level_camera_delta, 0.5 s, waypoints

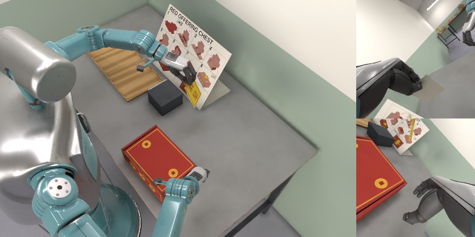R 51 1041 426, 0 100 1, 60 -1 80, 59, tips 15 10 125, 21 84 126, 4 84 125. L 35 910 792, 46 87 -17, -78 49 38, 0, tips 15 -41 124, 21 -51 125, 5 -52 125. Base. Camera 1173, -1 83 56, 100 1 0

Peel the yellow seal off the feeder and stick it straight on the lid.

R500500500t500500500i500500500 L535512384497458485500t501490496i499508497m500505498 B500500500
